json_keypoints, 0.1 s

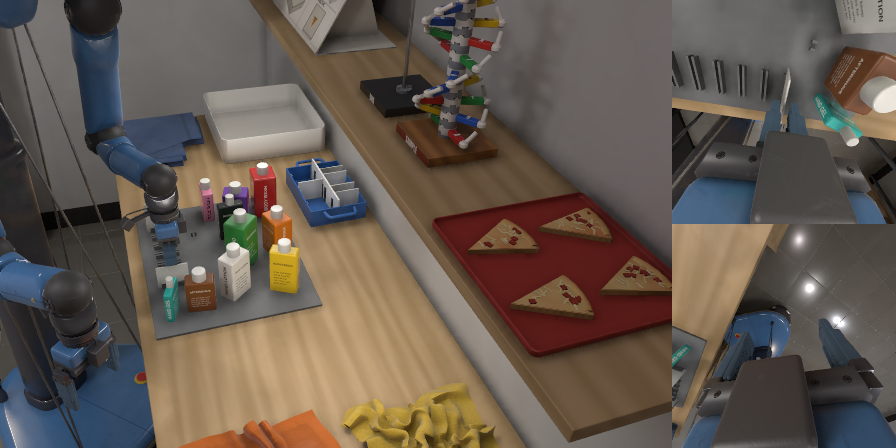R 439 -299 152, 0 0 -100, 0 -100 0, 94. L 293 112 97, 0 0 -100, 71 -70 0, 14. Base. Camera 1169 -848 1133, -33 73 -59, 90 44 4
{"right": {"points": [438.9, -298.8, 271.9, 438.8, -241.8, 151.9, 438.8, -355.8, 151.9]}, "left": {"points": [293.0, 111.7, 217.2, 305.3, 100.0, 97.2, 281.2, 123.7, 97.2]}, "base": [0.0, 0.0, 0.000]}

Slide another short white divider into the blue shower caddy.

{"right": {"points": [438.8, -298.7, 272.1, 438.7, -241.8, 152.1, 438.8, -355.8, 152.1]}, "left": {"points": [293.1, 111.7, 210.0, 305.4, 99.9, 90.0, 281.3, 123.6, 90.0]}}
